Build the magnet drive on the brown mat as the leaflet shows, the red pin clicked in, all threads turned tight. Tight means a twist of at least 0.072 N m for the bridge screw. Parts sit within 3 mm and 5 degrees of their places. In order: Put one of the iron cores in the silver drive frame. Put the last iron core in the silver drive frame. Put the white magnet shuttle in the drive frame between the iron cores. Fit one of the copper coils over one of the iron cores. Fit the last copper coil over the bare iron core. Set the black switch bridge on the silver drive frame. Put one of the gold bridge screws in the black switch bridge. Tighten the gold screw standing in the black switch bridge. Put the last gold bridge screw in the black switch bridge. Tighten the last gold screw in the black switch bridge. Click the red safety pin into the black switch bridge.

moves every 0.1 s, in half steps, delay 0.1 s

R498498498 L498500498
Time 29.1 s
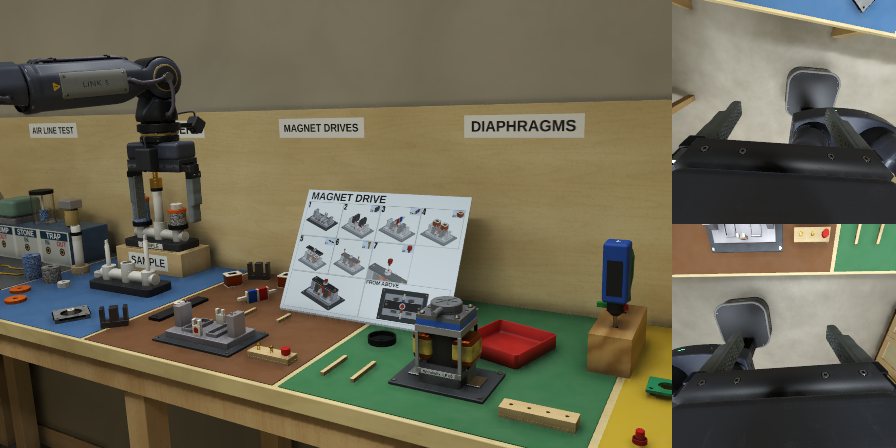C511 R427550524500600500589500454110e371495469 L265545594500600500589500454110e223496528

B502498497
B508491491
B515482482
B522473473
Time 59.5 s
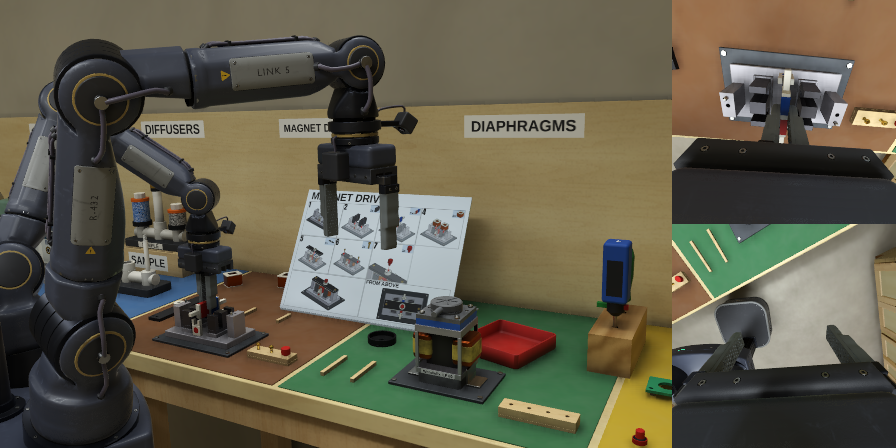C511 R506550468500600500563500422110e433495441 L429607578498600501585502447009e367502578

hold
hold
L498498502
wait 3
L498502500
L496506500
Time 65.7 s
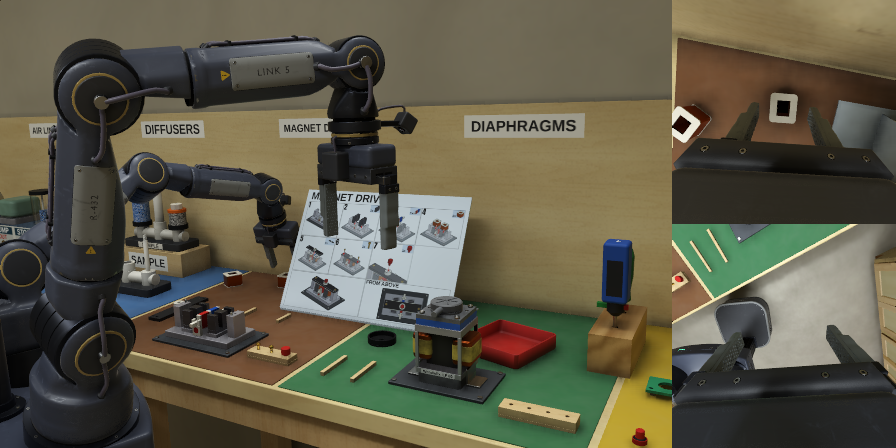C511 R506550468500600500563500422110e433495441 L463611668515594530590500456064e393540602

L500522504
L499524506
L501518506
L500510504
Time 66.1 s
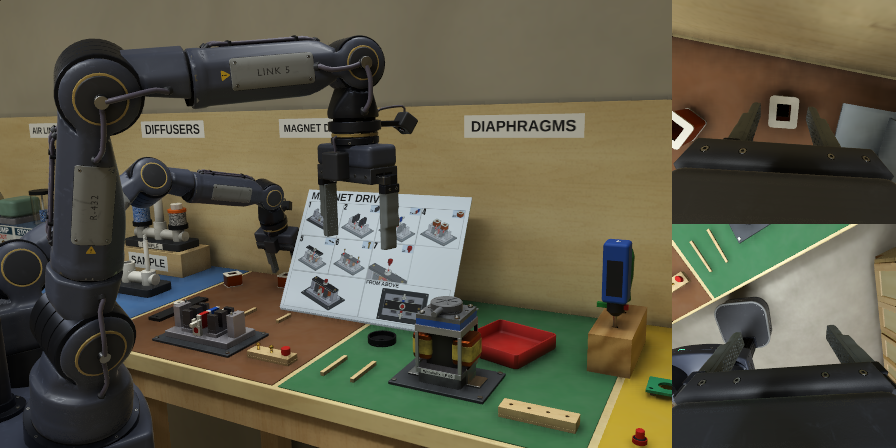C511 R506550468500600500563500422110e433495441 L464615669515594530590500456053e394543603

hold
hold
L498498498500500500460
L498498498500500500460
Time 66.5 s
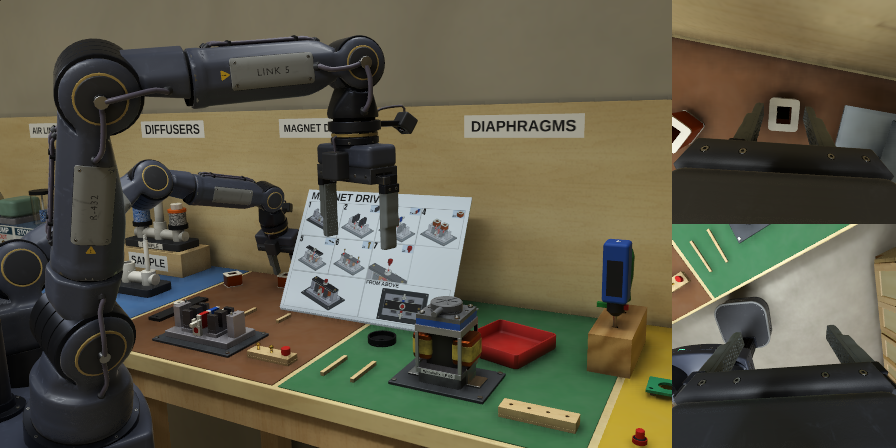C511 R506550468500600500563500422110e433495441 L464616669515594530590500456052e395544603

L498498500500500500460
hold
hold
L498498498
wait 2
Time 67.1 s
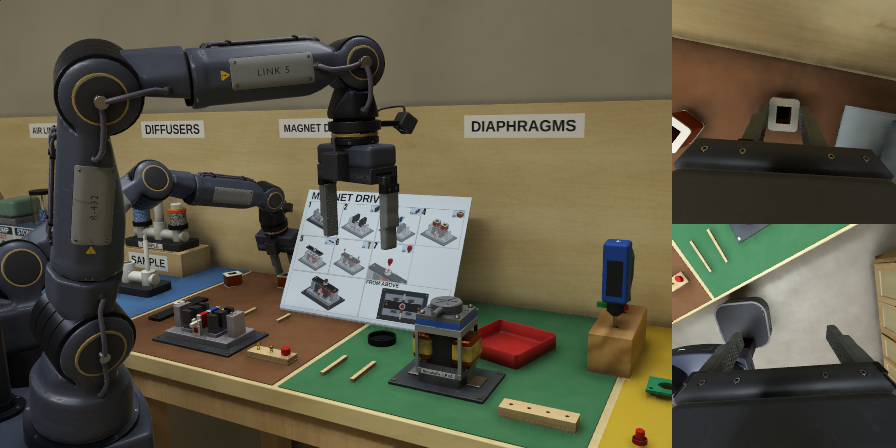C511 R506550468500600500563500422110e433495441 L464616669515594530590500456039e395545603

L498472498
L498442498
L498412498
L495400491
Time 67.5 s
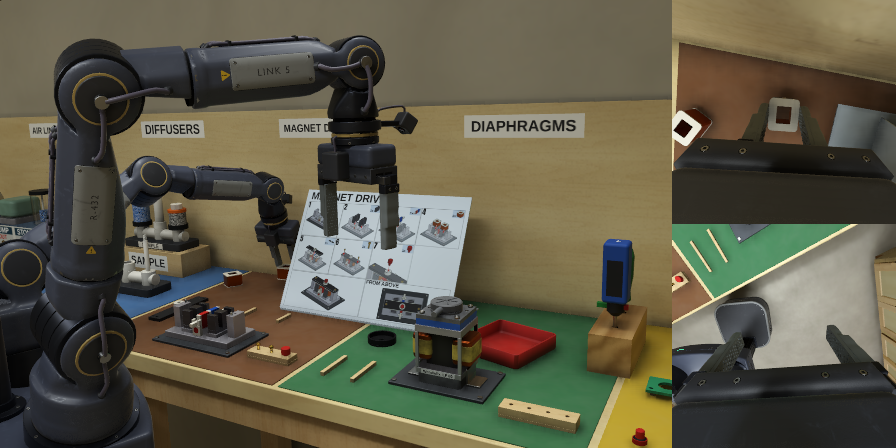C511 R506550468500600500563500422110e433495441 L464609669515594530590500456039e395542603

L479414466
L461446438502502500500
L458472414500520500500e424408477
L461490398500540500500e417422480
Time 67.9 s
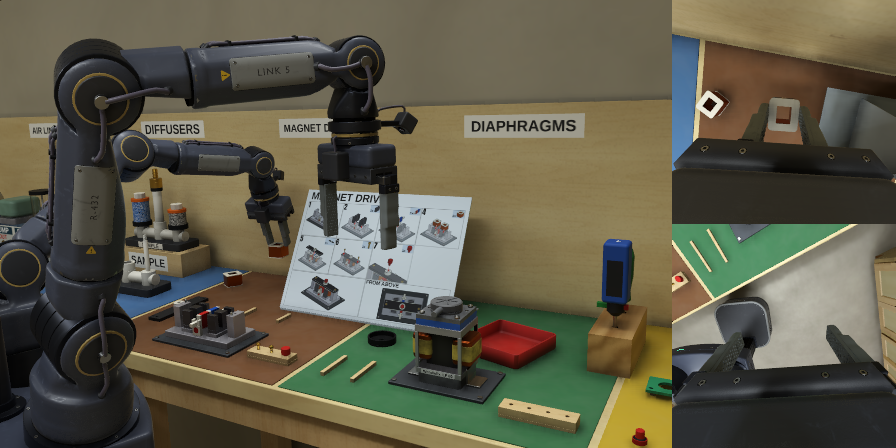C511 R506550468500600500563500422110e433495441 L459593660516594531588501453039e388528598

L468498393500550500500
L472500387498552500500
L474500385498558500500
L476498389498562502500
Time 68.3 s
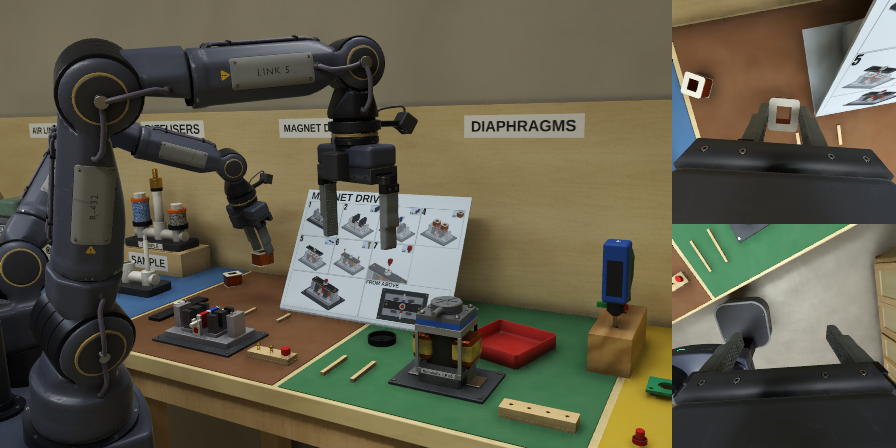C511 R506550468500600500563500422110e433495441 L453593639525594524569500427039e370513593

L476498387498564502500
L476500387500564500500
L474500385500566500500
L472498383498566500500
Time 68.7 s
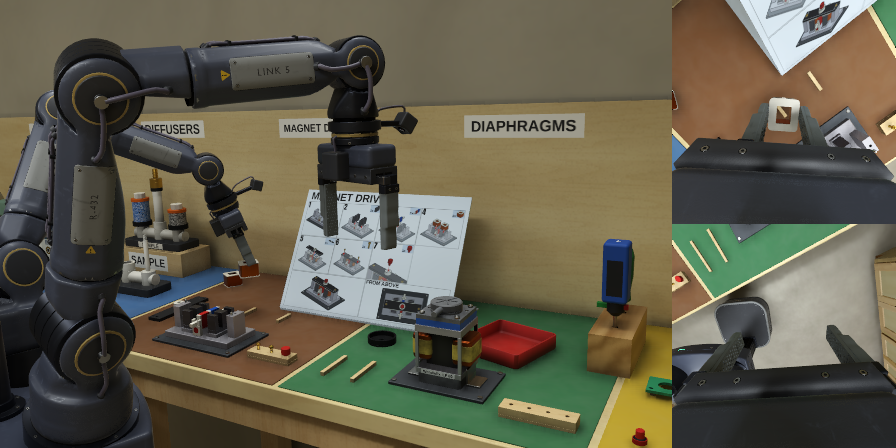C511 R506550468500600500563500422110e433495441 L447593611533594508522501402039e359507589

L472498385498564500500
L472498385500566502500
L474500389500564502500
L475504395498558500500
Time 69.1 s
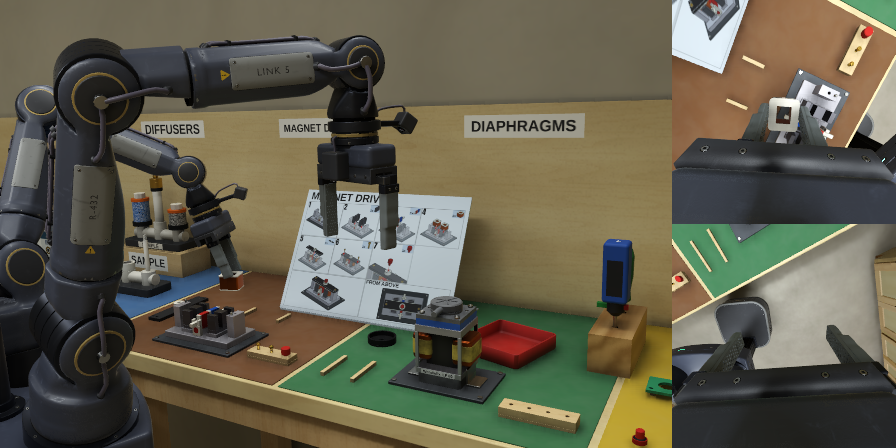C511 R506550468500600500563500422110e433495441 L441593586533594492472501404039e351504586

L481514426498542500500
L488524459498524500500
L495518484498510500500
L496506496500504500500
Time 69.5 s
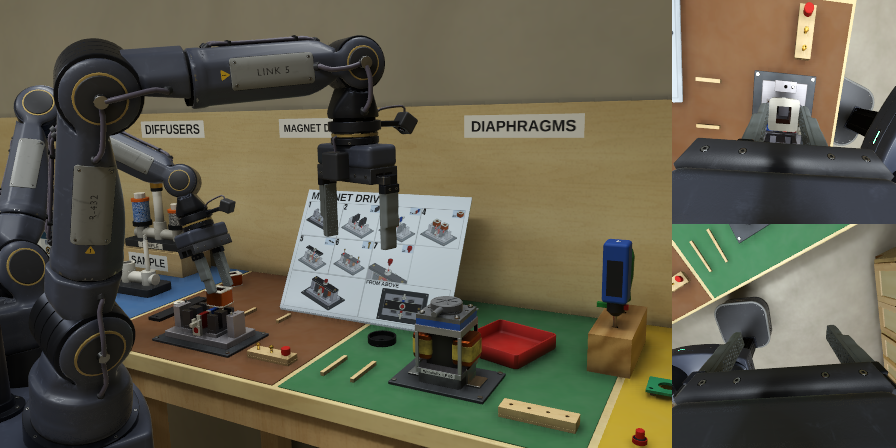C511 R506550468500600500563500422110e433495441 L437597572529594482448500415039e351504586

L498498500
hold
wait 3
L498498502
hold
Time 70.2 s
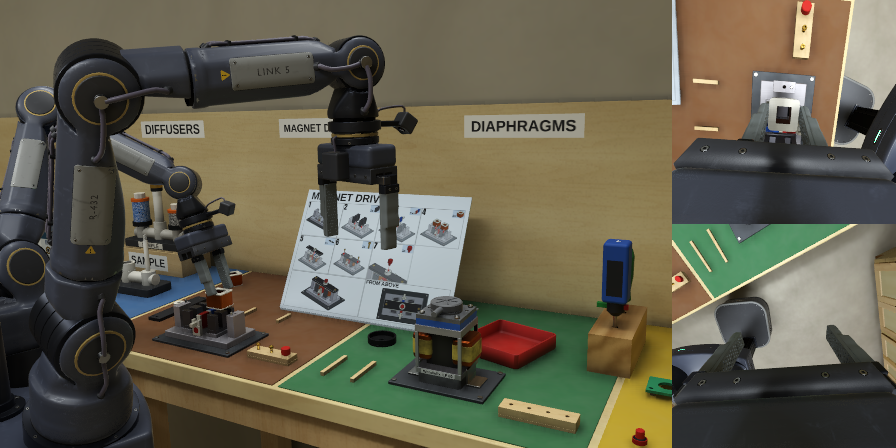C511 R506550468500600500563500422110e433495441 L437597572529594482447500415039e352505587

hold
hold
L498500498
L498504498
L498508500e503508510
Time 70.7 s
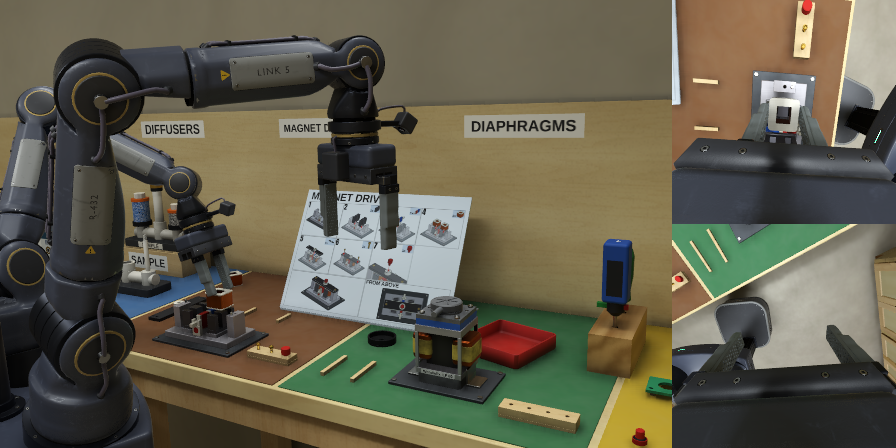C511 R506550468500600500563500422110e433495441 L437598572529594482447500415039e352505587

L498510500
L498510500
L498508498
L498508498
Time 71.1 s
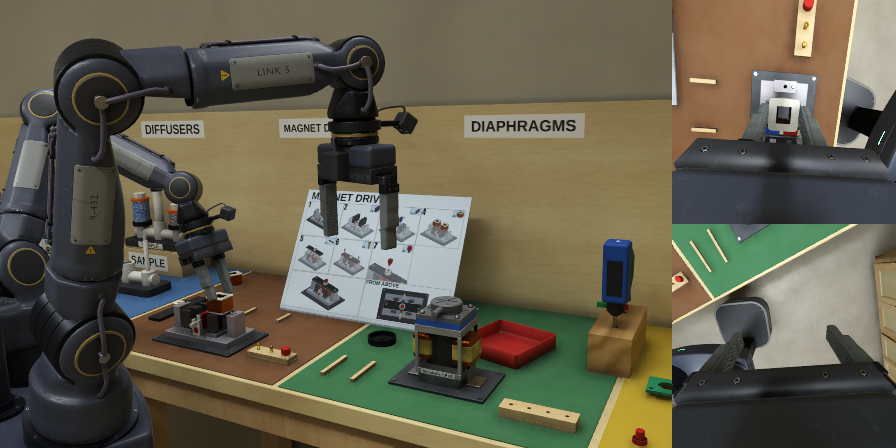C511 R506550468500600500563500422110e433495441 L438600572529594482447500415039e352506589

L498510500
L498510500
L498508500
L498508500
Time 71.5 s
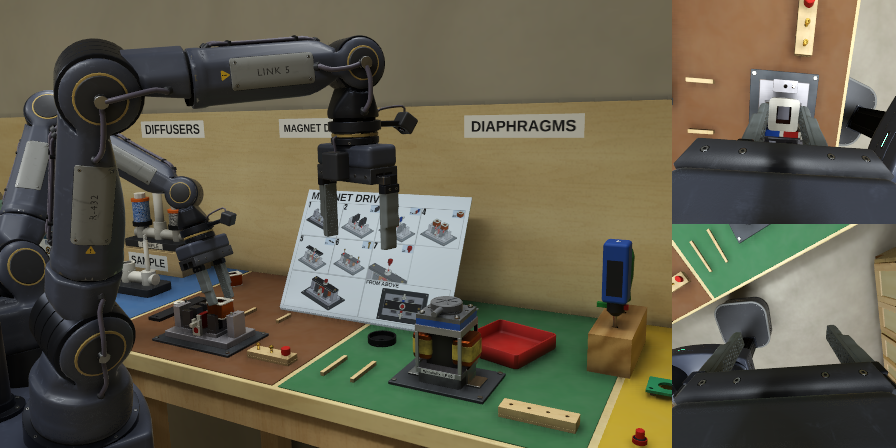C511 R506550468500600500563500422110e433495441 L438603572529594482447500415039e354507590

L498510500
L498510498
L498508500
L498508500
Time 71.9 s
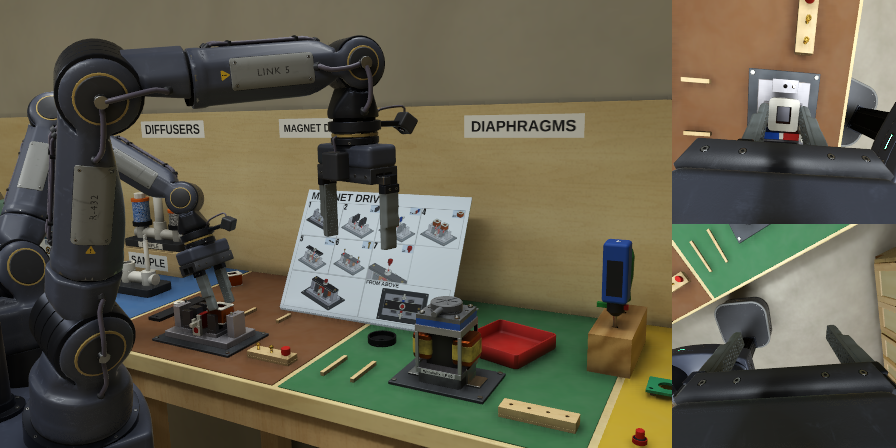C511 R506550468500600500563500422110e433495441 L438605572529594482447500415039e355508591

L498506500
hold
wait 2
L498500500500498500510
hold
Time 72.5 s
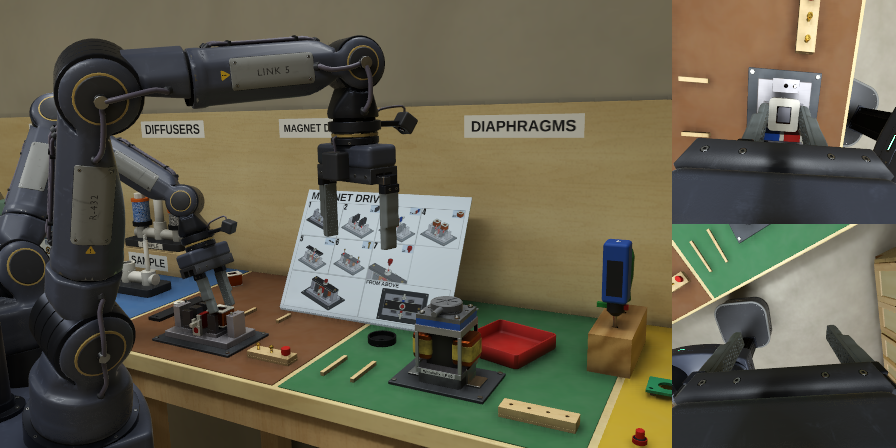C511 R506550468500600500563500422110e433495441 L438606572529594482447500415039e356508591

hold
hold
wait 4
L498498498
L498496498
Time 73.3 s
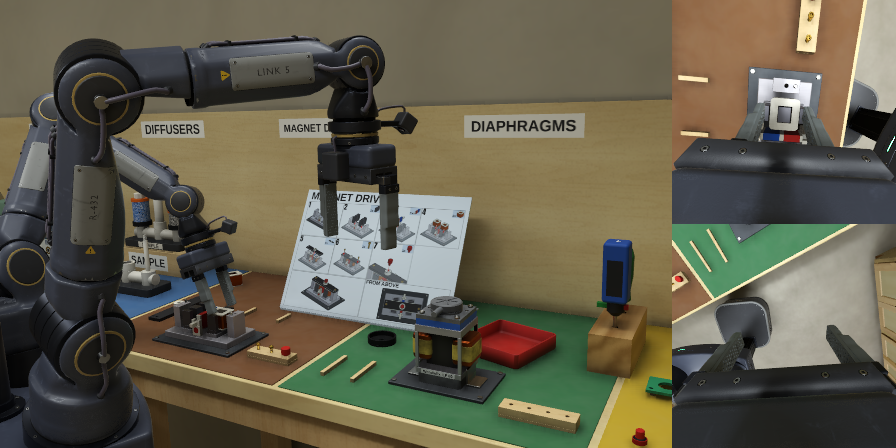C511 R506550468500600500563500422110e433495441 L438607572529594483448500415049e356508591

L498486502
L497470508
L493466530499484506500
L490474563499454514500
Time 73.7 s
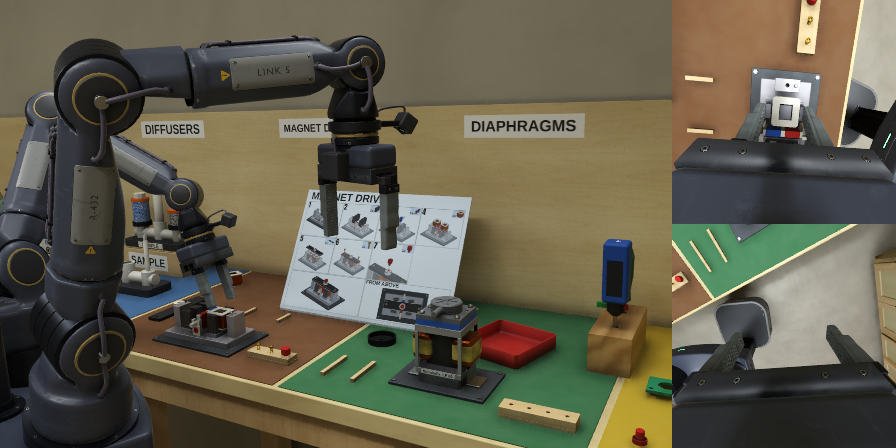C511 R506550468500600500563500422110e433495441 L438602574529594483449500414049e354507590

L488486591498430520504
L486496605498422522500
L486500611498420522506
L484500613498420522500
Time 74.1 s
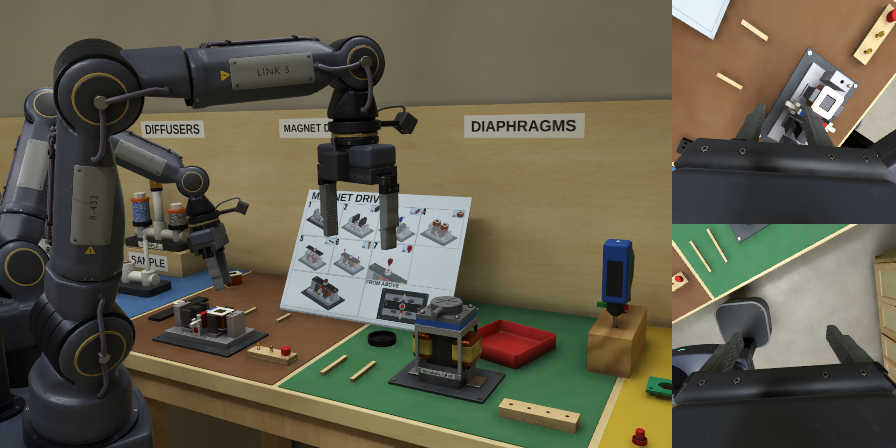C511 R506550468500600500563500422110e433495441 L435600594520598494499494400049e354505588

L482500609498420522509
L482500607498422524500
L484498609500420520500
L486498609505420510500e532528525
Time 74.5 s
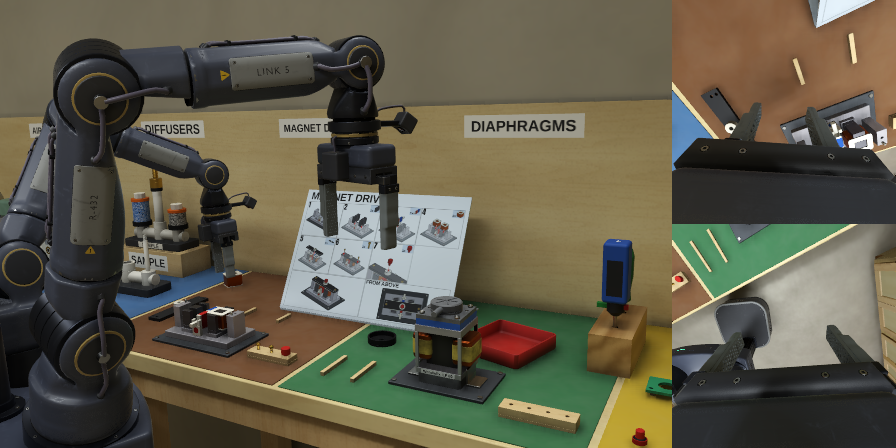C511 R506550468500600500563500422110e433495441 L432600619504600500557497418058e362509591

L486500609508420505504
L486500609510420501500
L488498609512420497500
L488498611514418497500
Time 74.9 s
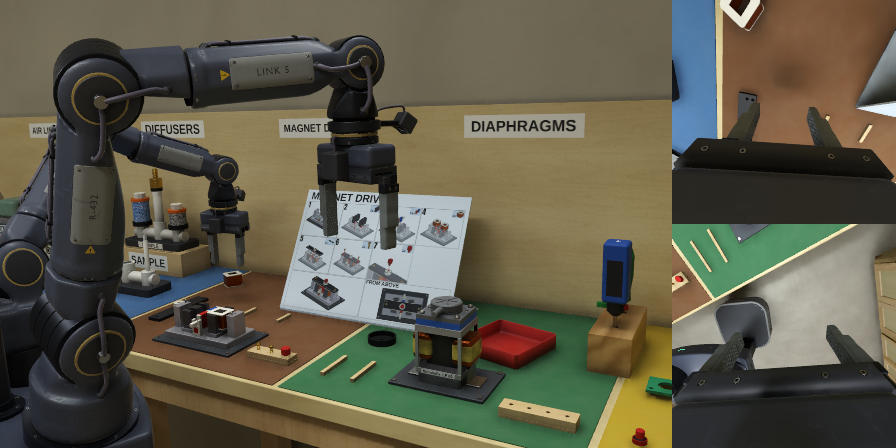C511 R506550468500600500563500422110e433495441 L430600643499600506594503466062e369515596

L486500613514418499505
L488500609512420499500
L489512595510430497500
L492534572510446497500
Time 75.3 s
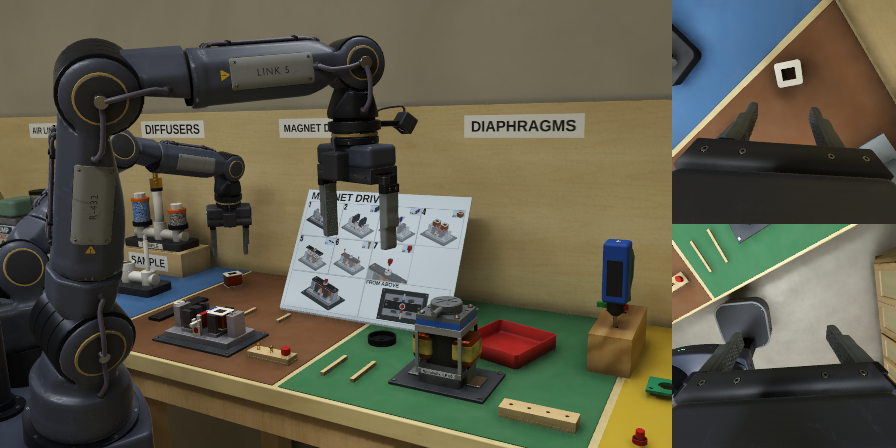C511 R506550468500600500563500422110e433495441 L427601668494599513596502528067e378526602

L492546545508466499500
L496546518
L498534504502498500500
L498514498500500500500
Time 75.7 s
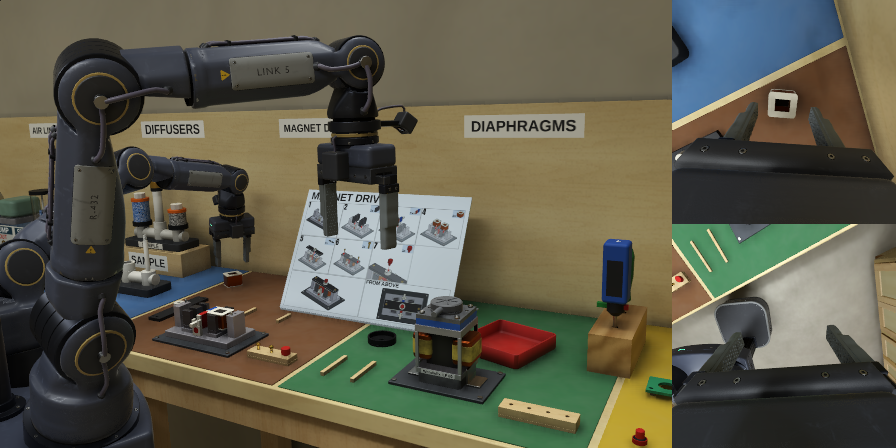C511 R506550468500600500563500422110e433495441 L426610676491598515588500547067e384537606

hold
hold
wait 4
L500498498
hold
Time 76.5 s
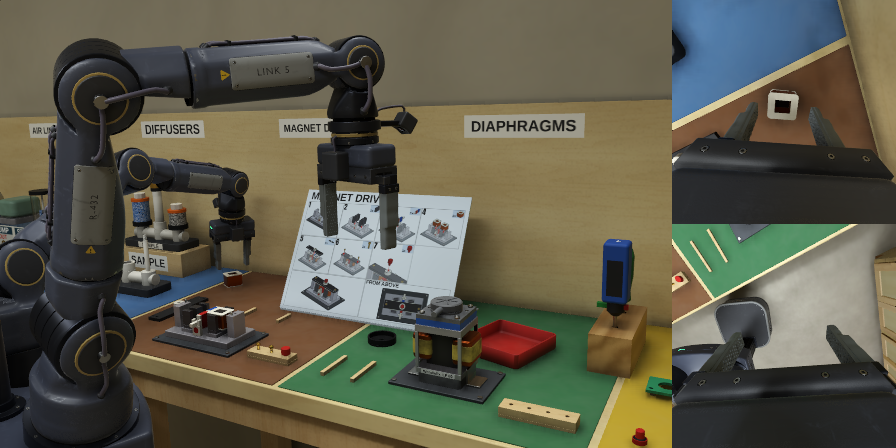C511 R506550468500600500563500422110e433495441 L426611676492598515588500547067e384537607

L498498498
hold
L496504498500500500489
L494516499
L494524501
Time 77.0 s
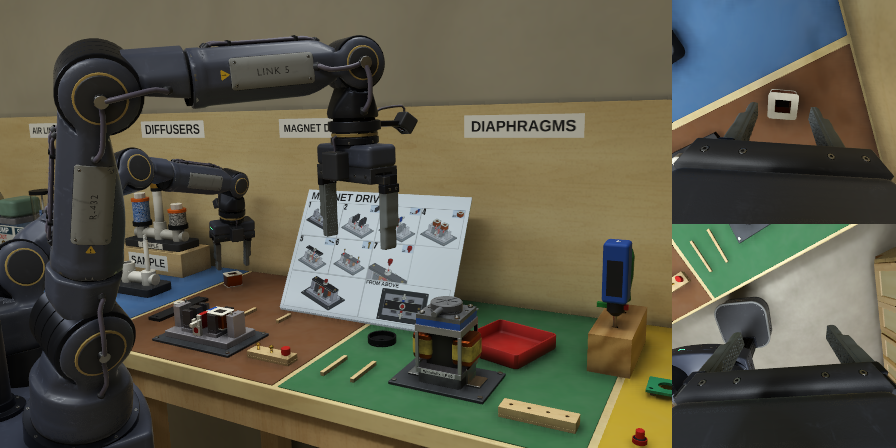C511 R506550468500600500563500422110e433495441 L426612676492598515588500547067e384537607

L494524501
L496516500
L498506500
hold
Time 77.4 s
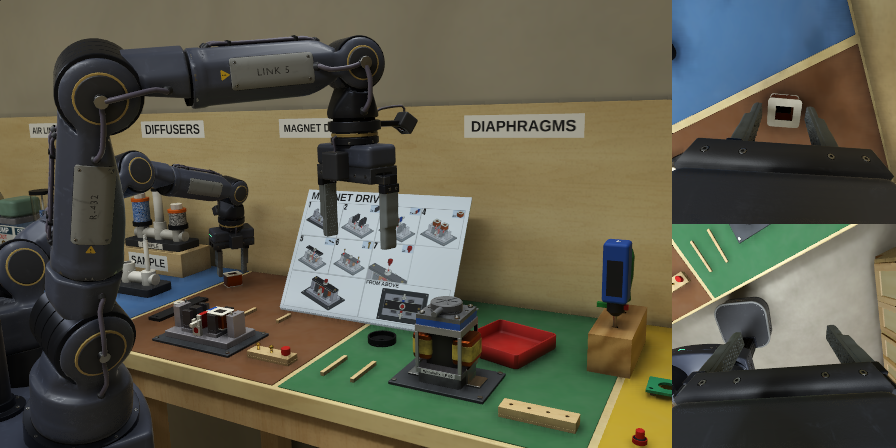C511 R506550468500600500563500422110e433495441 L425617677491598515588500547056e384539607

hold
L498498498500500500460
L498498498500500500460
L498498498500500500460
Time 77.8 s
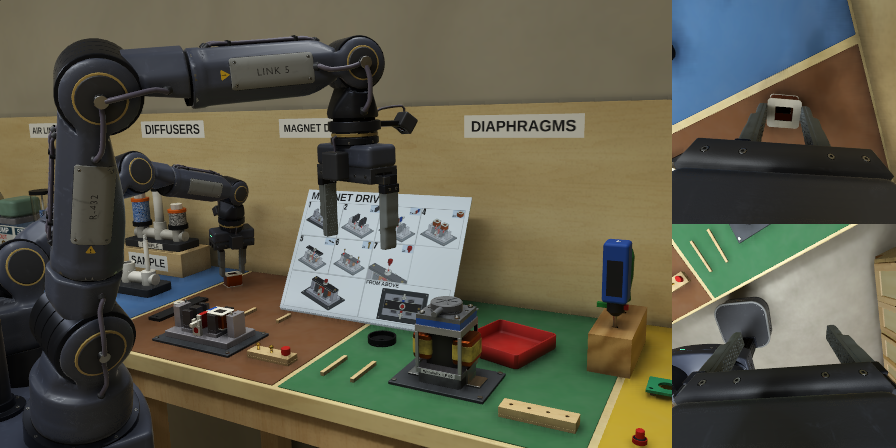C511 R506550468500600500563500422110e433495441 L425617677491598515588500547043e384539608

L498498498500500500490
L498498498500500500490
L498498498500500498490
hold
L498498498500500500500
hold
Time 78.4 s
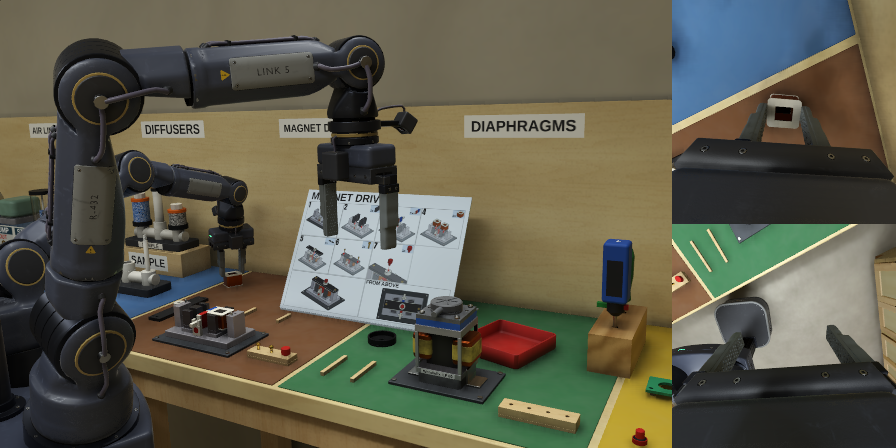C511 R506550468500600500563500422110e433495441 L425617677492599515588500547043e383539608

hold
hold
L498472500
L500444500
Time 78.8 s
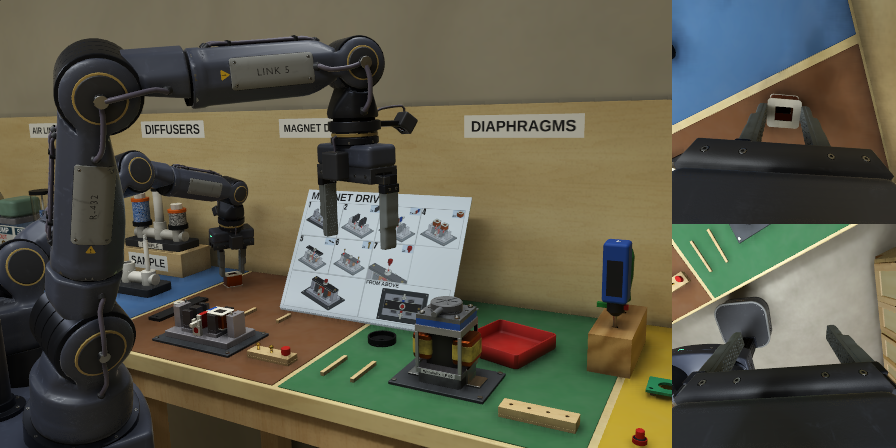C511 R506550468500600500563500422110e433495441 L425616676491599515588500547043e384539607

L500414498
L499402490500502500500
L497416464500510500500
L496438433500522500500
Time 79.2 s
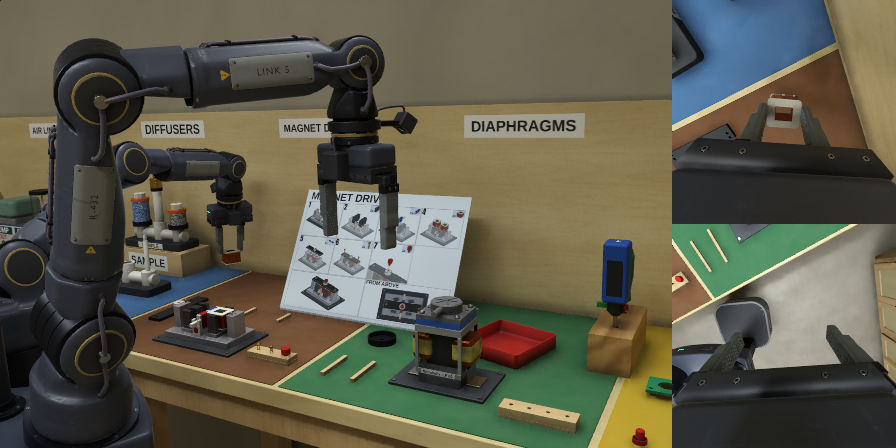C511 R506550468500600500563500422110e433495441 L425598675492599515589500546043e383534605

L494468407500530500500e450416453
L495488395500532500500e446426453
L496498389500534500500
L496498389498534500500
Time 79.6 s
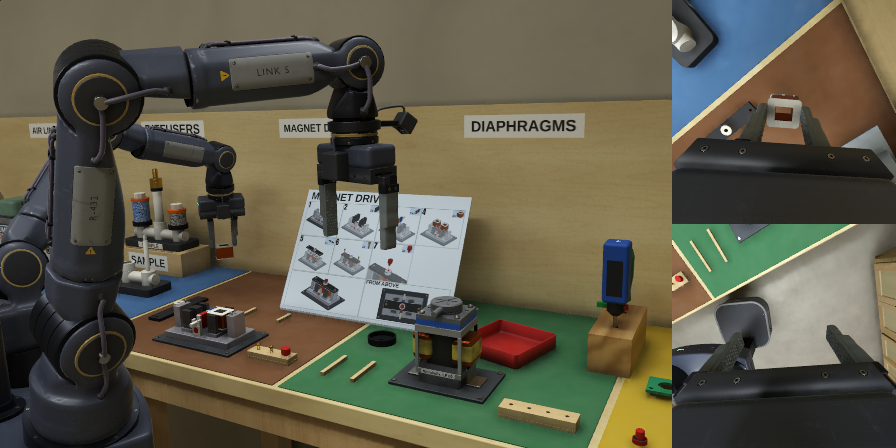C511 R506550468500600500563500422110e433495441 L425593655496598517597500525043e373516595

L494498389498534500500
L494498391500534500500
L494498389500536502500
L496498389498534502500
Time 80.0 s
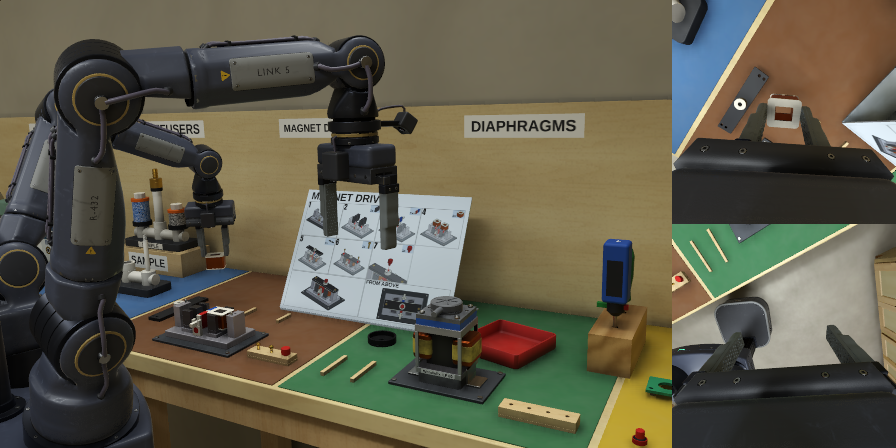C511 R506550468500600500563500422110e433495441 L424593631501598518600500498043e362505585

L496498391498534500500
L496498393498534500500
L494498391500534500500
L494498391500534500500
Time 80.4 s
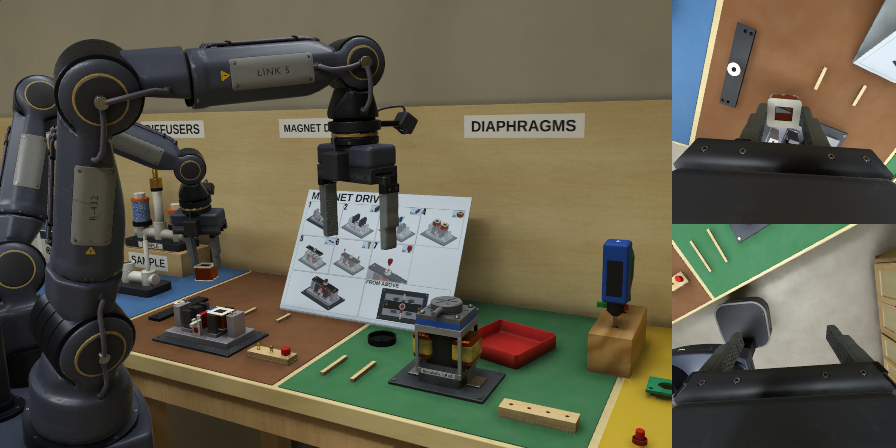C511 R506550468500600500563500422110e433495441 L423593607505598517596500472043e355499577

L495500397498532500500
L496506407498530500500
L496518433500520500500
L497524466500510500500
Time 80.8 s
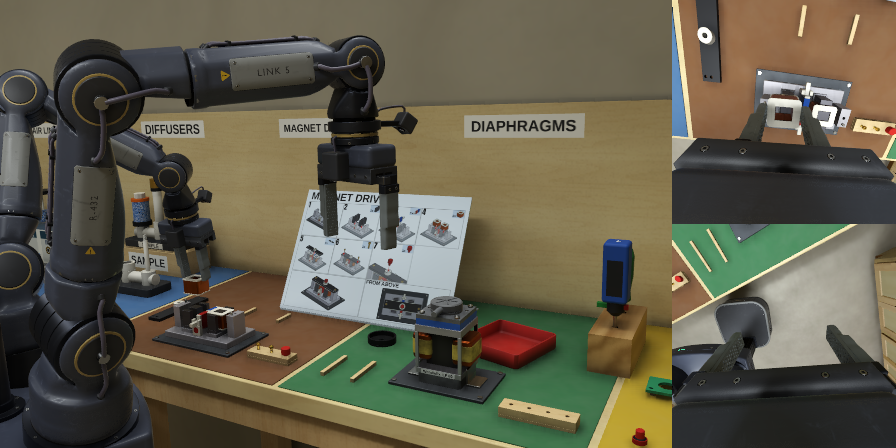C511 R506550468500600500563500422110e433495441 L422594585509598515587500450043e350496571

L499518488
hold
L496498500
hold
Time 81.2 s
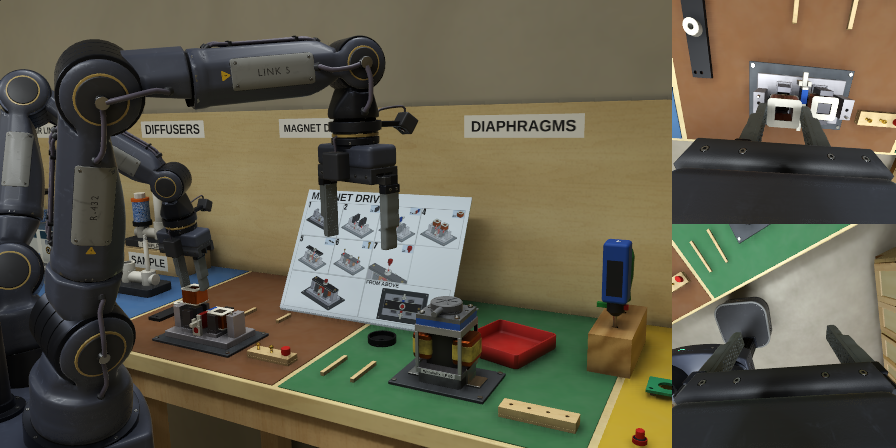C511 R507550468500600500563500422110e433495441 L422597583509598515585500448043e351497571

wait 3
L498500502
hold
L498498500
hold
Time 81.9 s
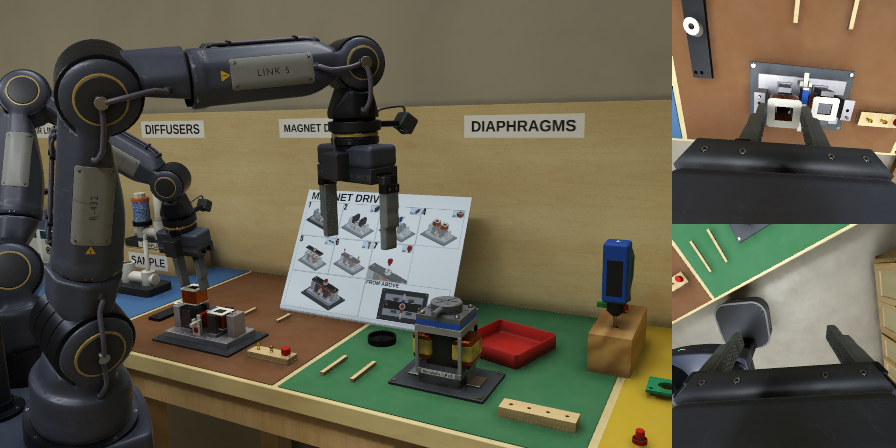C511 R506550468500600500563500422110e433495441 L422598583509598515585500448043e351497572

hold
L498500500
L498504500498502502500
L498510500
L500510498
L498508498
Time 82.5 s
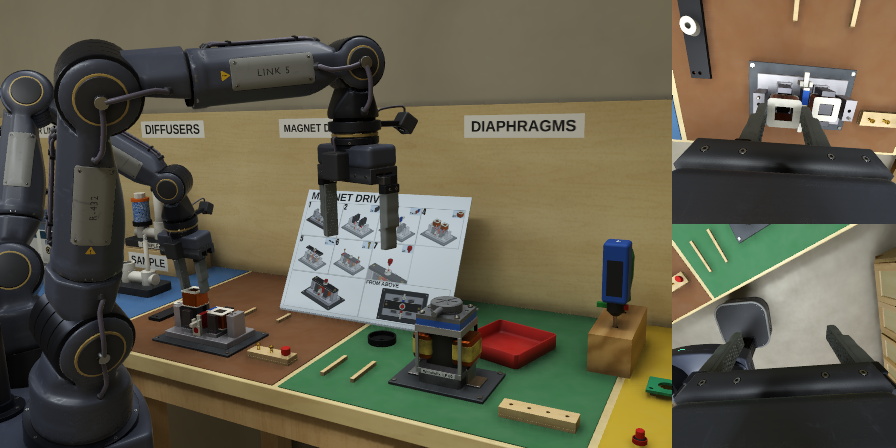C511 R506550468500600500563500422110e433495441 L422599583508599514585500447043e352497572

L496508500
L498510500
L498510500
L498508500
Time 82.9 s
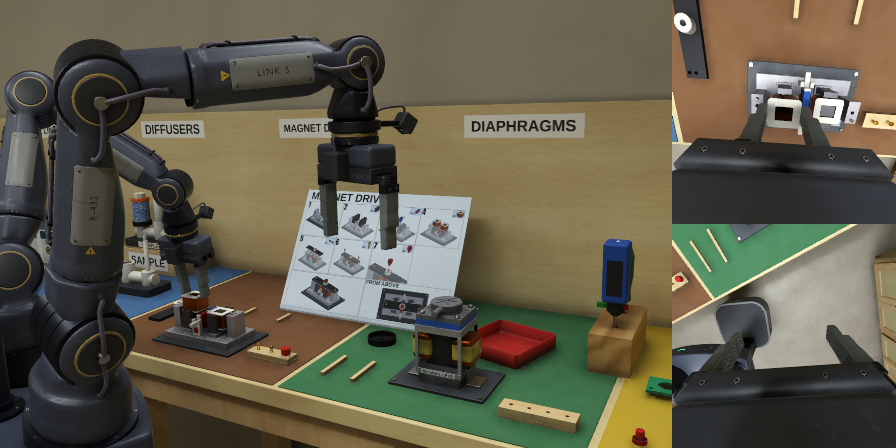C511 R506550468500600500563500422110e433495441 L422602583508599514585500447043e354497573

L498508500
L498510500
L498510500
L496510500
